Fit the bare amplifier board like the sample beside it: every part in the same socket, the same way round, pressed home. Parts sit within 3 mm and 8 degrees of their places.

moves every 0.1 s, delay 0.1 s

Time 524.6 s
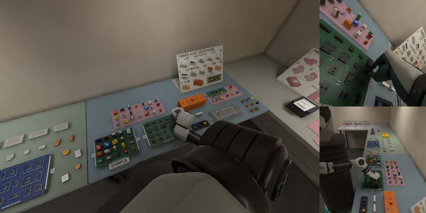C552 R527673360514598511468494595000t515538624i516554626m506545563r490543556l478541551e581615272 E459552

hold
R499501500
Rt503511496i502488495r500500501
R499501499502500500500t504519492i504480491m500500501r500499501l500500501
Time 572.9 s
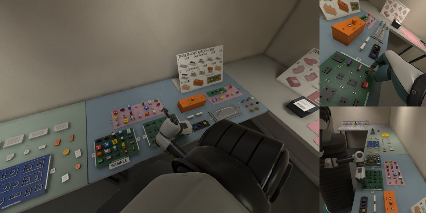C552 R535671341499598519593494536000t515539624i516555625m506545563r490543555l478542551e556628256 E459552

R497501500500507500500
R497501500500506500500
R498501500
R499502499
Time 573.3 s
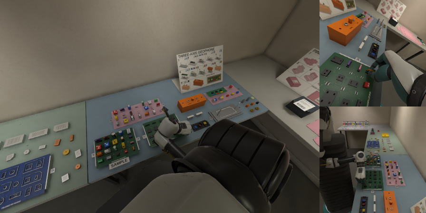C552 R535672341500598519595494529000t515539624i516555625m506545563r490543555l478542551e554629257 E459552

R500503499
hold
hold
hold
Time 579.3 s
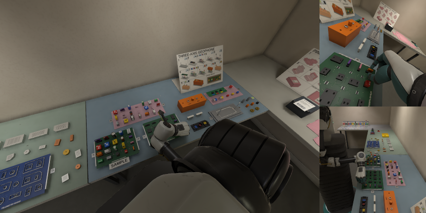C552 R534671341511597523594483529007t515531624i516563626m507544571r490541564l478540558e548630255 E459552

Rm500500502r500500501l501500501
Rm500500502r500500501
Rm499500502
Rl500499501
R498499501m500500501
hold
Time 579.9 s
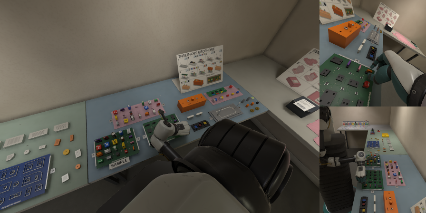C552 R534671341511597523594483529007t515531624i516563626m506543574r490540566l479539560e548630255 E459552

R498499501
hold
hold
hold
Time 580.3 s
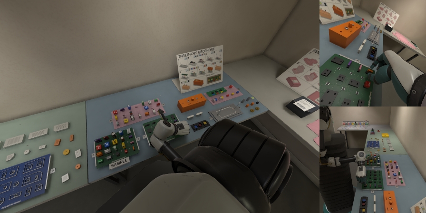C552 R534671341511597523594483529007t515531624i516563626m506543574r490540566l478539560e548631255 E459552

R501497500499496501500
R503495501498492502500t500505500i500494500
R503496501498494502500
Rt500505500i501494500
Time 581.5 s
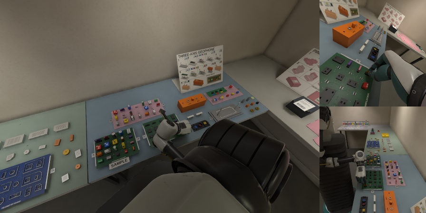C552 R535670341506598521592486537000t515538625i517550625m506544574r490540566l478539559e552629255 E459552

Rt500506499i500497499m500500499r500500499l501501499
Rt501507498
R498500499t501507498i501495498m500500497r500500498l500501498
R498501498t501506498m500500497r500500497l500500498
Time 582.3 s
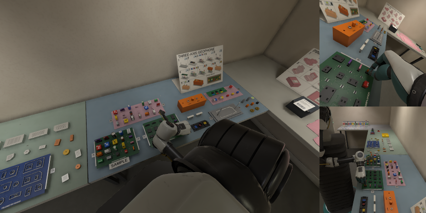C551 R534671341507597522592486537000t515541624i517552626m507544569r490541561l478540555e551630254 E459552

R499504500i502488496m500500501r500500501l501500501
hold
hold
Rm500500501
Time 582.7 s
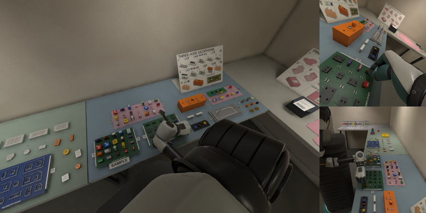C551 R534671341507597522592486537000t515540625i517549625m507544570r490541562l479540556e551630255 E459552

hold
hold
R500503500
R501505500
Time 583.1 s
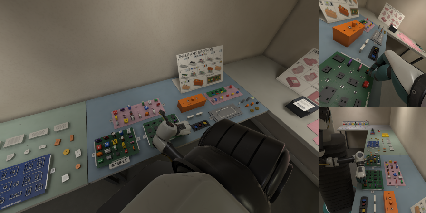C551 R534671341507597522592486537000t515539625i517549625m507544571r490541562l479540556e551630255 E459552

R500508499
R499509499
R498511498
R498512499
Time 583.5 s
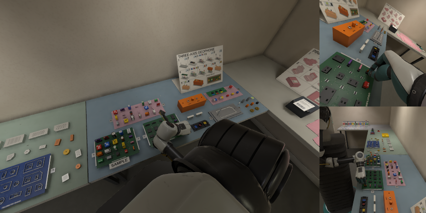C551 R535672342507597523592485536000t515539625i517548625m507544571r490541562l479540556e552630255 E459552

R499512499
R500511499
hold
R501511496
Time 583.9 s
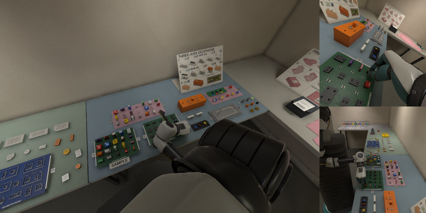C551 R534672342506597523592485536000t515538625i518548624m507544571r490541562l479540556e551630255 E459552

R502511494
R502511493
hold
R501510496
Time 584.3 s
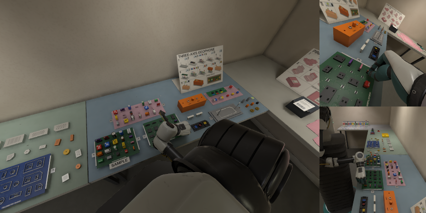C551 R535673341506597523592485536000t515538625i518548624m507544571r490541562l479540556e552629254 E459552

R499509499
hold
R499509499
hold
hold
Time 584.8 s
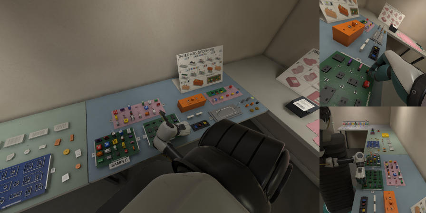C551 R535673342507597523592485536000t515538625i518548624m507544571r490541562l479540556e552630255 E459552

R499503499
R499499500
R499496500
R499494499t501511497
R498493499t501507498i500497499m500500501r500500501l500500501
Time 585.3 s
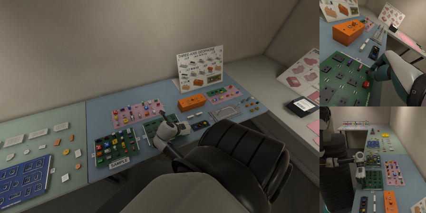C552 R535672341506597521592486537000t514538625i517548625m507544571r490541562l479540556e552629254 E459552

R498494500t501499499i499506500m500500503r500500502l500500502
R499496500t500494500i498512501m500500503l500499503
Ri499511500r500500502l500500502
Rt500495500m500500501l500500501
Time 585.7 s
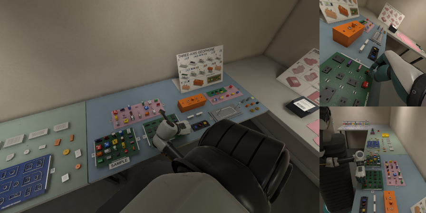C552 R535670341506597521592486537000t515536624i516556625m507544573r490541564l479539559e552629254 E459552

Rr500499501
R498497500r500499501
R498489500
R499481500
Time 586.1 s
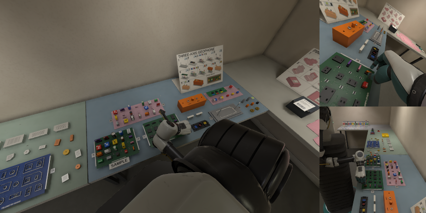C552 R534670341506598521592486537005t515533624i516561625m507544574r490540566l479539559e552629254 E459552

R499479500
R499482500
R499489500
hold
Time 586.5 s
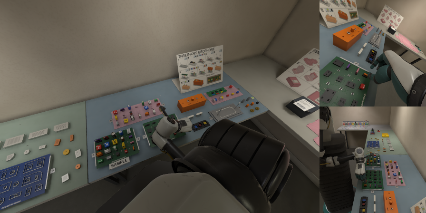C552 R534661341506597521592486537005t515533624i516561625m507544574r490540566l479539559e552629256 E459552

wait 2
Rt500495501i500507501m499500504
Rt500482503i499521503m499502520
Rt500467501i502533501m498523542
Rt500463498i505534498m498555544
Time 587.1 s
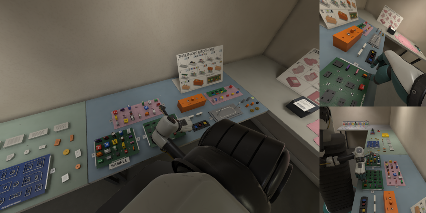C552 R535661341506597521592486537015t515526626i515570627m506543582r490540566l479539559e552629256 E459552

Rt500473496i506523496m500554528
Ri506512497m502538507
Ri504504499m502516500
hold
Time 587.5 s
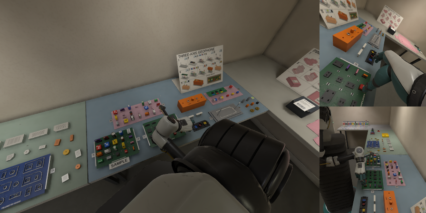C552 R535661341506597521592486537096t515489623i522605624m505602626r490540566l479539559e552629256 E459552

hold
hold
R493496507t500515501i500490501m500490499
R487494514501500501500t500516501i500488501m500488499
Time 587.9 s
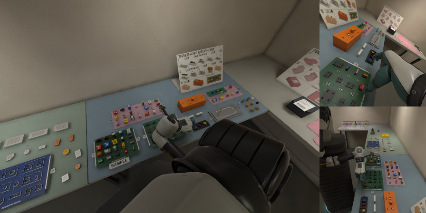C551 R534661342506597521592486537096t515492624i524603625m506603626r490540566l479539559e551630257 E459552

R483495518t500514500i500487500m500489499
R482497519501500501500t500512500i500489500m500487500
R478498523502500502500t500514500i500488500m500487501
R475499527502500502500t500515500i500488500m500488500
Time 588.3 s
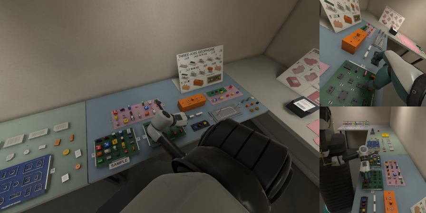C552 R526660351504597523592487536059t515511624i524586626m506586625r490540566l479539559e543632264 E459552

R475500529502500502500t500512500i500488500m500488500
R475501529502500502500t500509500i500488500m500488500
R474502529502500503500t500499500i500493500m500492500
R475502528t501508498i500495499m500496499r500500499
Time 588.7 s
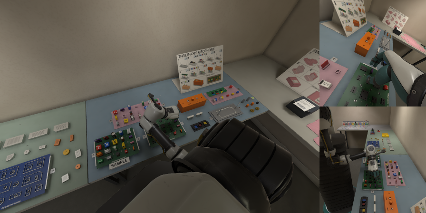C552 R515661364501597526593489536034t515523624i524571625m506572625r490540566l479539559e532632275 E459552

R475502528502500502500t500502500i500497500m500496500r499500500
R474502528502499503500t500502500
R475503528502499503500t501507499i499495499m500495499r500500499
R475503528502500503500t502523493i499488497m500489496r500500497l500500498
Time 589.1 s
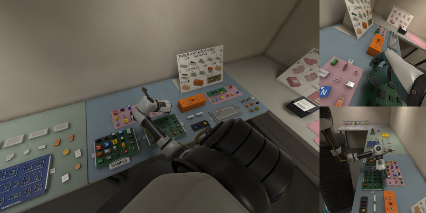C552 R504663376498596528593492536025t515527624i523567625m506567625r490540566l478539559e522629285 E459552

R475504528502500502500t500504499i500497499m500498499r501500500l501500500
R475505528502500502500t499491502i501505501m500504502r500500501
R476505527502500502500t499486504l500500501
R477505526502500503500i500504501l500500501
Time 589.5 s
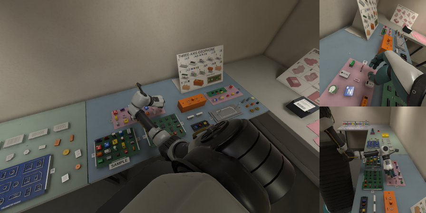C552 R494666389495595530593494536024t515528624i524567625m506567625r490540566l479539559e512624295 E459552

R478507525502499503500
R479508523502499502500
R483508518
R488508512501500501500
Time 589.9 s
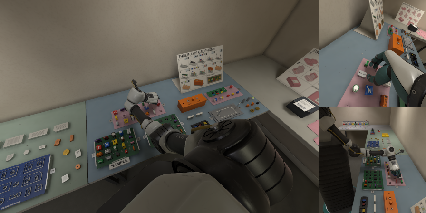C552 R485670400492594532593496536027t515526624i524568625m506568625r490540566l479539560e503616304 E459552

R492509508
R494509505501500501500
R497505502
R499500500
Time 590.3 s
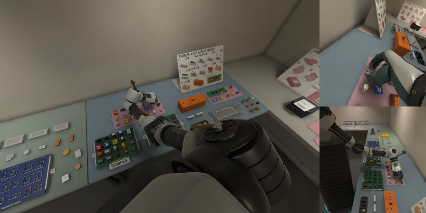C552 R482674402491594533593496536027t515526624i523568625m506568625r490540566l479539560e500612308 E459552

hold
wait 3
R501498498
hold
R501498498
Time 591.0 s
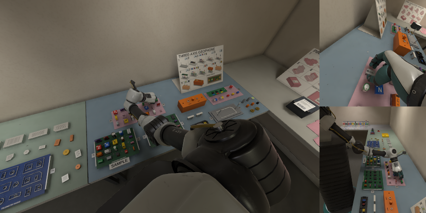C552 R482674403491594533593496536027t515526624i523568625m506568625r490540566l479539560e500612308 E459552

hold
hold
hold
R500503498
R500507498
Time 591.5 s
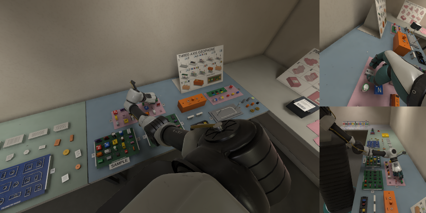C552 R482674403491594533593496536027t515526624i523568625m506568625r490540566l479539560e500612308 E459552

R499508498
R499506498t500505500i500496500m500495500
R500503498
Rt500505500i500496500m500495500
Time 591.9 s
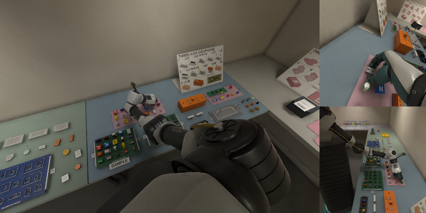C552 R482678402491594533593496536022t515528624i524566625m506565626r490540566l479539560e499611309 E459552

Rt500504500i500496500m500495500
Rt500499500i500496500m500499500
Rt500502499i500499500m500498499
Rt500507498i500499499m500497498r500500499l500500499
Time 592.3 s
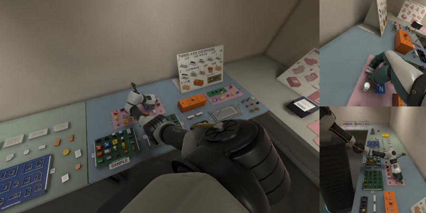C552 R482678402491594533593496536018t515529625i524562626m506562626r490540566l479539560e499611309 E459552

Rt501512497i499498499m500495498r500500497l500500497
Rt501512497i499496499m500494498l501500497
Ri499495499r500500497
R500496499r500500497l501501498
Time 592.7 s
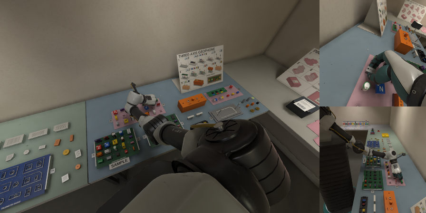C552 R482678402491594533593496536016t515532624i523563625m506562626r490540563l479539557e499611309 E459552

R500492499l500500498
R501488498500499501500m500494497r500500497l500500498
R503486493500493501500r500501497l500500498
R505485488500487500500
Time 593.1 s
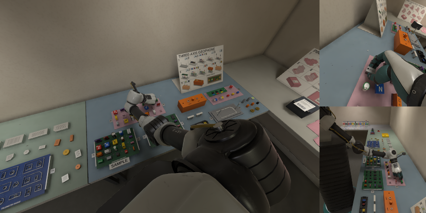C552 R482675402489594533593497538016t515532624i523563625m506562625r490540560l479540554e502615305 E459552

R507484485500483500500r500501498l500501498
R509486483501476500500
R511491480501470500500
R513493478500466500500r500501499l500501499
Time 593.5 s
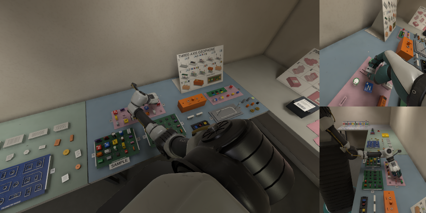C552 R485670396482594529580497560016t515532624i523563625m507562625r490541558l478541552e513624297 E459552

R516492476500460500500
R517493475501456500500
R517494477501455500500r499501499
R517495479500455500500
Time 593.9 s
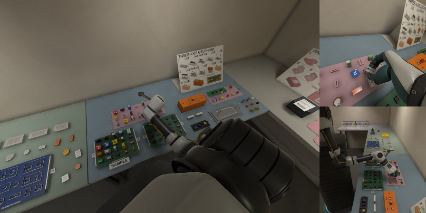C552 R492668385468594512527497596016t515532624i523563625m507562625r490542557l478542551e546628286 E459552

R516496483500459500500
R515497487500464501500
R514498489500466501500
R514498491500467500500
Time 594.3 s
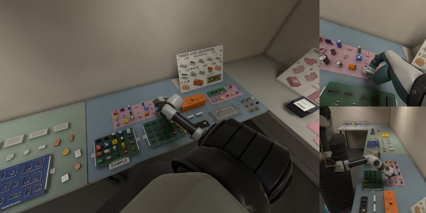C552 R498667377467594493468496595016t515532624i523563625m507562625r490542556l478542551e571617292 E459552

R514498492499469499500
R514498493499470500500
R515499494499469500500
R516499496500467500500
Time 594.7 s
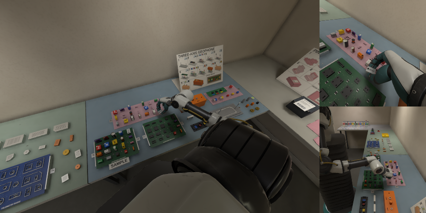C552 R505667372474594478428497570016t515532624i523563625m507562625r490542556l478542551e579605303 E459552

R517498496500465500500
R520499496500460500500
R522500496499456500500
R522502497499456500500
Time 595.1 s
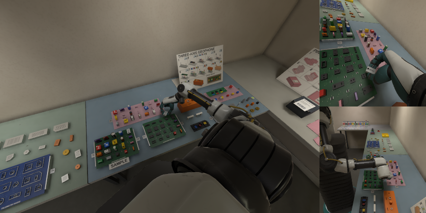C552 R512668370488594469404497529016t515532624i523563625m507562625r490542556l478542551e574603310 E459552

R521504498500458499500
R516507498499468499500
R510509498499480499500
R504505498499490499500
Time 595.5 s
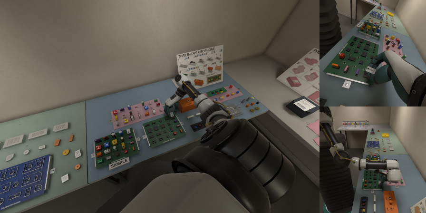C552 R523671369507594467405496469016t515532624i523563625m507562625r490542556l478542551e553606321 E459552

R501500498
hold
hold
R499499499500499500500
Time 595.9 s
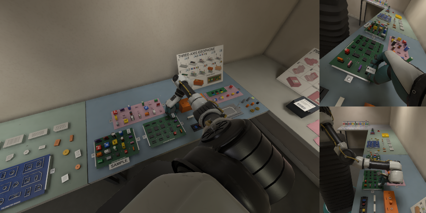C552 R524672369510594467407497463016t515532624i523563625m507562625r490542556l478542551e551606322 E459552

R498500499500498500500
hold
R499500498
R500502498
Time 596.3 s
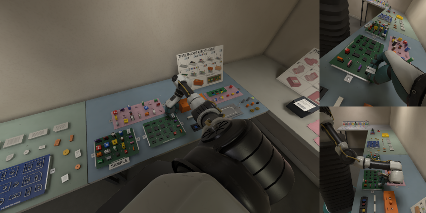C552 R523673369510594467408497462016t515532624i523563625m507562625r490542556l478542551e549606322 E459552

R500504498
Ri500495498m499495499r500501500
hold
hold
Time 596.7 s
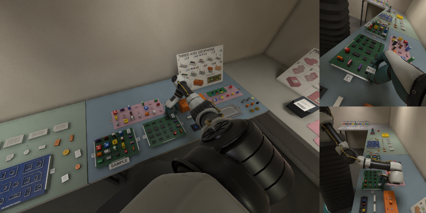C552 R523674369510594467408497462015t516532624i524562625m506562625r490542556l478542551e547605323 E459552

R500504498t501519493i499491497m500491496
R500506497t503531487i498485495m499485493r500500501
R501508496t503534485i497483494m499483492
R501509496r500500499
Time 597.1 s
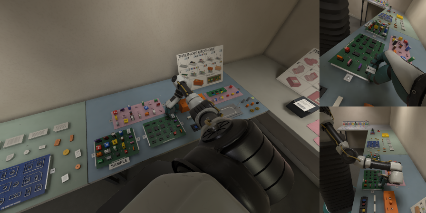C552 R523675369510594467408497462014t516533624i524562625m506561625r490543556l478542551e547605323 E459552

R501511496t503533485
R501510496m500484493
R501510496
hold
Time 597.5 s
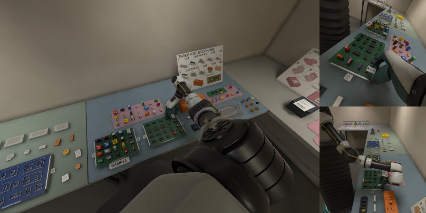C551 R524676370510594468408496461014t516533624i524562625m506561624r490543556l478542551e545605325 E459552

R501510495
hold
R501509495
R501504496
R500500497t502526490i498488496m499487495
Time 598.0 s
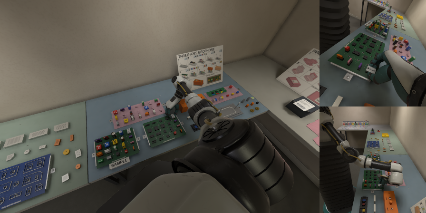C551 R524676370510594468408496461014t516533624i524562625m507561625r490543556l478542551e546605325 E459552

R500499498t501509497i499496499m499495498
Rt500499500i500501500m500501500
Rt500497500i500503500m500503500
Rt500497500i500503500
